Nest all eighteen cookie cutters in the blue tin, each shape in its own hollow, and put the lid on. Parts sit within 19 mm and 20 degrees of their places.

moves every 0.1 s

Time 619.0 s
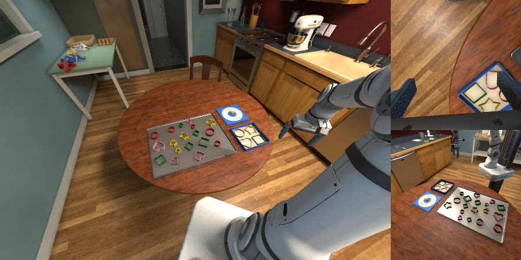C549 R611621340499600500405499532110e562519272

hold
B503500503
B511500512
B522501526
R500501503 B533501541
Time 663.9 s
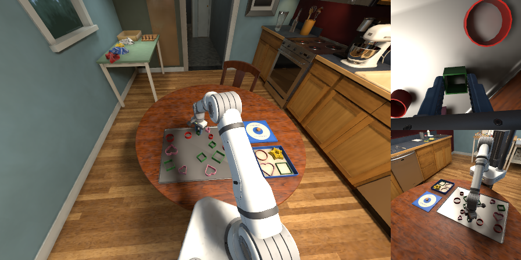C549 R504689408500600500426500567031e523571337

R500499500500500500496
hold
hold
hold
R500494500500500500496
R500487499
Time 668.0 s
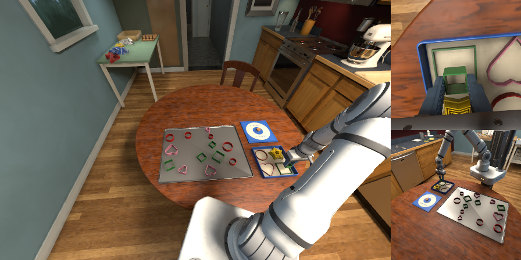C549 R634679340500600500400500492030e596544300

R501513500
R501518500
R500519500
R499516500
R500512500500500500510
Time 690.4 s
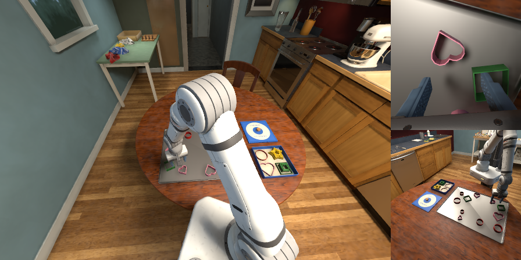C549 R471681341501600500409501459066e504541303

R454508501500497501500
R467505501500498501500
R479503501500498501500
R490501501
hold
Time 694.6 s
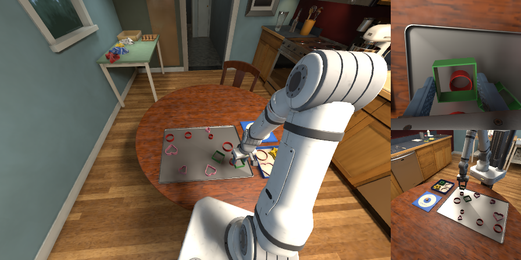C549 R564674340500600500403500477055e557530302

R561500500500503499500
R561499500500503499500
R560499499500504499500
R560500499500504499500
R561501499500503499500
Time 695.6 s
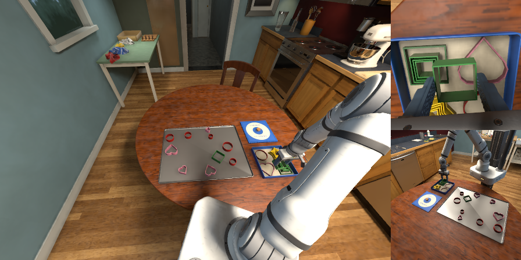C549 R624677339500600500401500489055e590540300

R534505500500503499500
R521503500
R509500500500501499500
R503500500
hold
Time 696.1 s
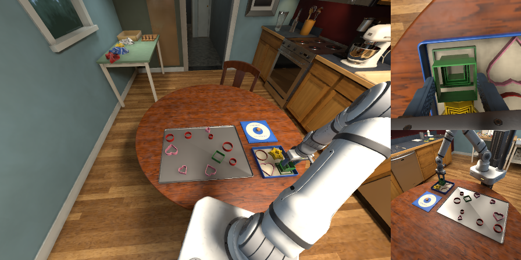C549 R634678339501600500400501492055e596544300

R500500500
hold
R499502500500500501500
R500506501
R500511501500501501500
R500513500
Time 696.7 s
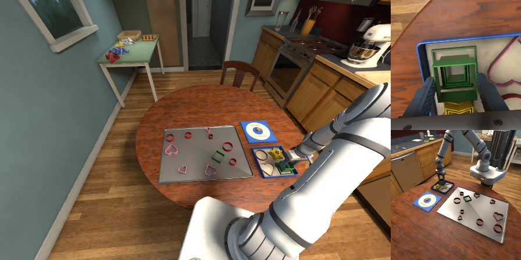C549 R634681340500600500400500493055e597545301

R500514500
R500515500
R500514500
R500511500
R500506500500500500510
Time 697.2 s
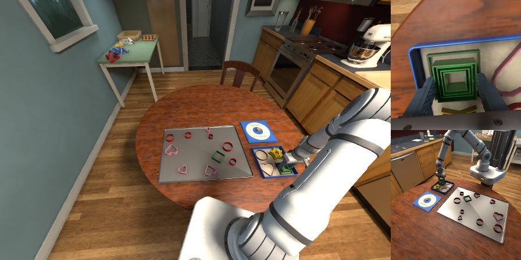C549 R634688340500600500400500493055e600550304

R500502500500500500508
hold
hold
hold
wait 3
R500494499
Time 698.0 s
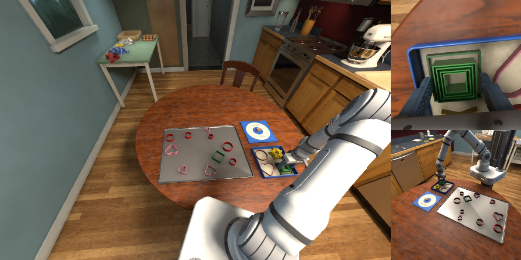C549 R634688340500600500400500493063e600550304

R499488499
R497479500500501500500
R494474501500503500512
R484478503500505500500
R472487505500508500500
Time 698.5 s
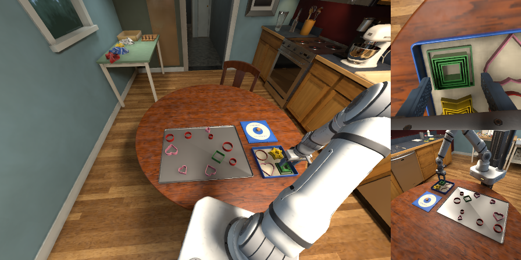C549 R631679340500600500400500497071e595543301

R459495508500510500500
R451498510500510500500
R445500510500510500500
R444500511500510500500
R444500511500510501500
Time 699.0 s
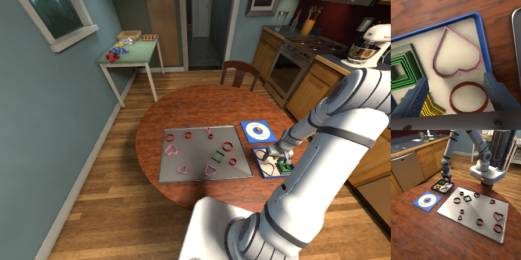C549 R607678344500600500401500514075e581538304

R444500511500509501500
R444500511500510501500
R443500511500510500500
R444500510500510500500
R444501510501510501500
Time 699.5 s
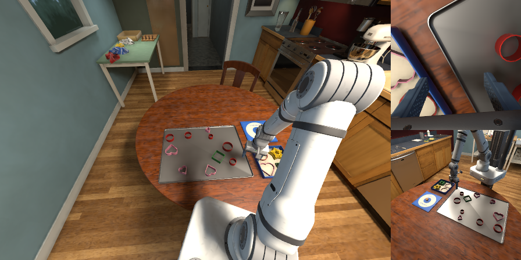C549 R579678349500600499405501531075e565536308

R444502511501510501500
R444504511500510501500
R444507511500510500500
R445509511500510501500
R449509510500510501500
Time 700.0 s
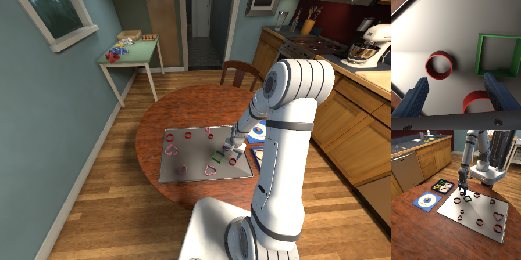C549 R550680354500600500412500547075e549537313

R456508509500509501500
R469505507501508500500
R480503504501507500500
R491501501500504501500
hold
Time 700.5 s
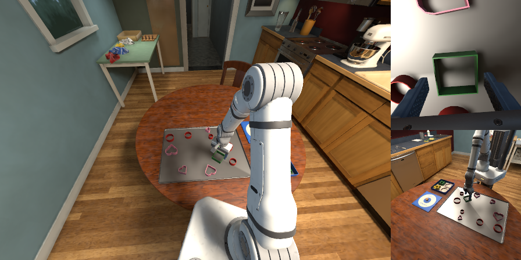C549 R536683357500600500419500558075e540540316

hold
hold
hold
R500506501500501499500
R500511501500501499496
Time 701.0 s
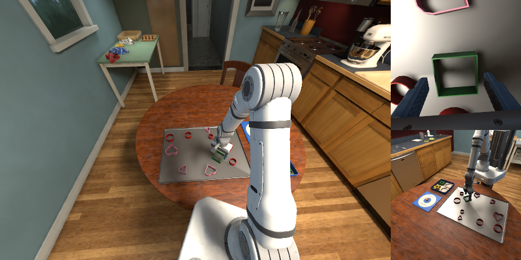C549 R536684357500600500419500559075e540540317

R500514501
R500512500
R500507500501500500496
hold
R500500499500500500496
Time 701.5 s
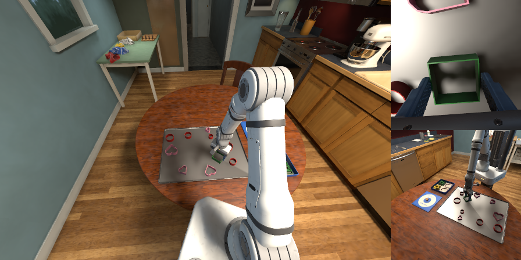C549 R536688357500600501419500559067e539544320

hold
R500500500500500500496
hold
hold
R500494500
R501487500
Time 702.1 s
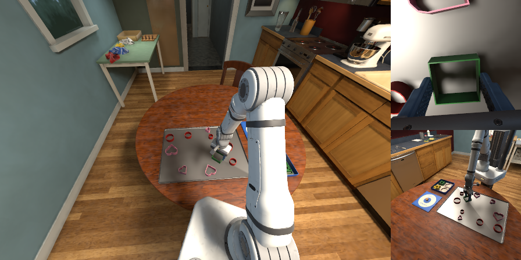C549 R536688357500600500419500559063e540543319

R502475499500499500500
R505468499500498500500
R514470497500495500500
R525480495499492500500
R538490493499491500500
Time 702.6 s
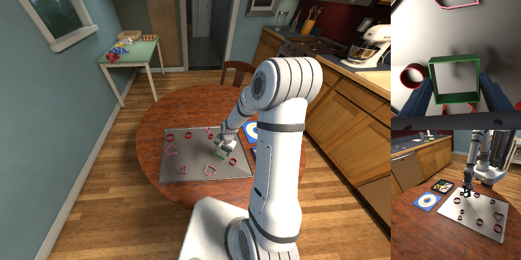C549 R541675356500600501416500554063e544535310

R548497491500490500500
R554499489500490500500
R557500489500490499500
R558500489500490499500
R558500489500490499500
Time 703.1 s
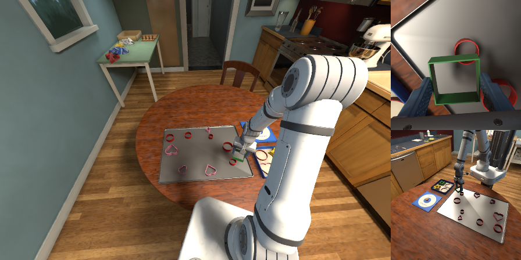C549 R565674352500600500408499540063e559534307

R558500489500490499500
R557500489499490499500
R557500489499490499500
R558500489500490499500
R558501489500489500500
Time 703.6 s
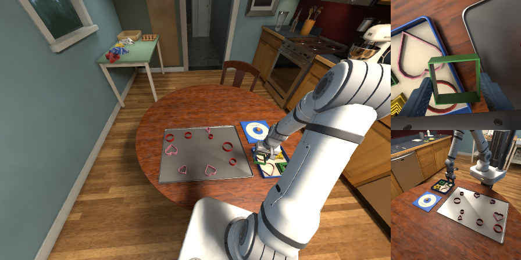C549 R597674346500600500402500521063e574535303

R558503489500489500500
R557506490500490499500
R556507489500490499500
R552507490500490499500
R545507491500490500500
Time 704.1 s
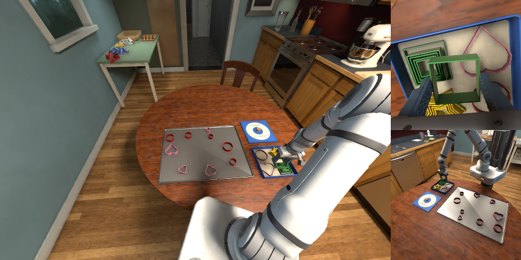C549 R625677342500600501400500503063e591541301

R532505494499491499500
R520503497500493499500
R509501499
R503501499500499500500
hold
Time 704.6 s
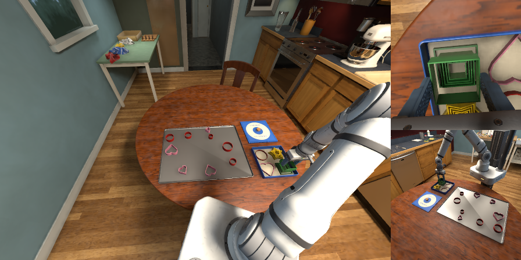C549 R635679340500600501400500493063e596544300

R499500500
hold
hold
R499501500
R498503500
R498506501
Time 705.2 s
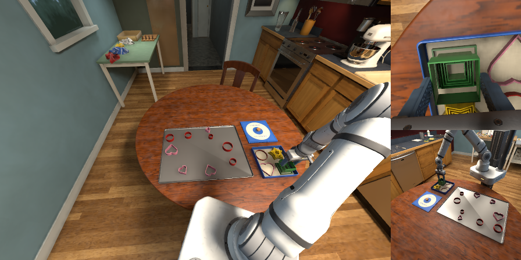C549 R634680340500600500400500493063e596544301

R499508501
R500509501
R500509500
R500508499
R500507498500499500500
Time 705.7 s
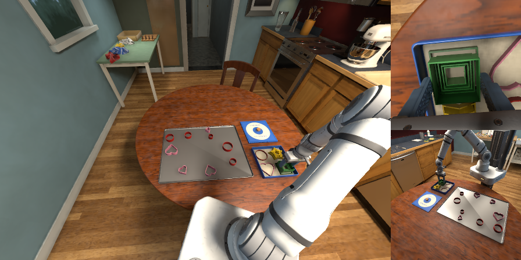C549 R634684340500600500400500493063e598547303

R500508498
R500509499
R500509500
R500507500500500500510
R500504500500500500508
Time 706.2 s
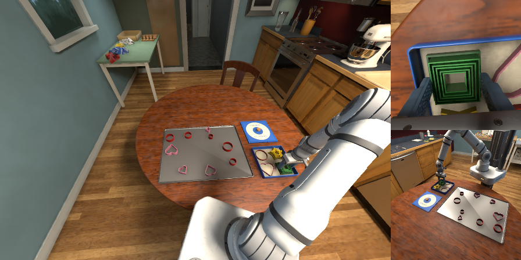C549 R634688340500600500400500492068e600550304

hold
hold
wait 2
R500494500
R499487500
R497478501
